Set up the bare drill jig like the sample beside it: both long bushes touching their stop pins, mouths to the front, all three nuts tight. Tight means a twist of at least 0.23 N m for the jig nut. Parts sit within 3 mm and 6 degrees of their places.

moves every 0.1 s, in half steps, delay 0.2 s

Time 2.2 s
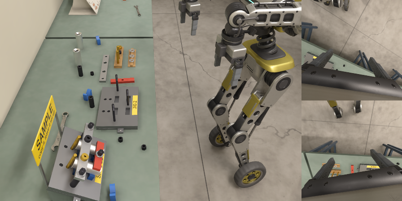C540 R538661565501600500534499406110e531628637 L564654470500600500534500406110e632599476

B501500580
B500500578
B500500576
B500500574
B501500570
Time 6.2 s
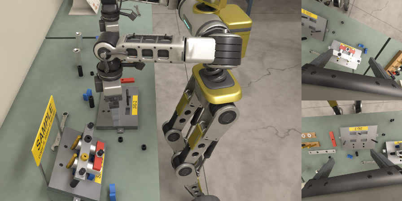C540 R457661525501600499518499402110e462628592 L466654426500600500518500402110e541599419

R503500499 L504498498 B508500488
R502500497 L505500496
hold
hold
hold
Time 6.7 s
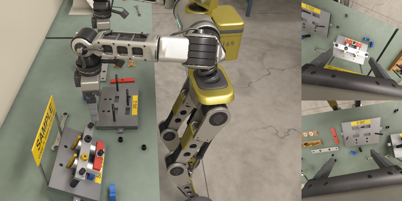C540 R451661529501600499512499401110e458628598 L455654430500600500512500401110e526599420

hold
R488522500500526500460e503482507
R475546499500556500460e505476515
R465560500500574500460e502492508
R461566500499584502460
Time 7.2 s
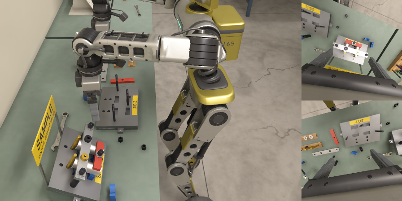C540 R449664529500600500498500400095e459626598 L455654430500600500512500401110e526599420

R461570500499588502500
R461572500500588500500
R462572498500586500500
R462570498499586502500
R461570500499588502500
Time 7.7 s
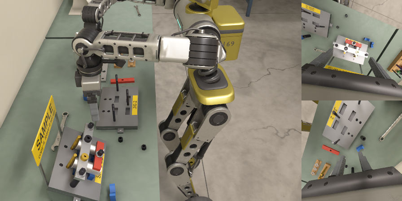C540 R438683529501600500426501433040e458630598 L455654430500600500512500401110e526599420

R461570500499588502500
R462576498499586502500
R462578498500584500500
R470572499500566500500
R482560499499542502500
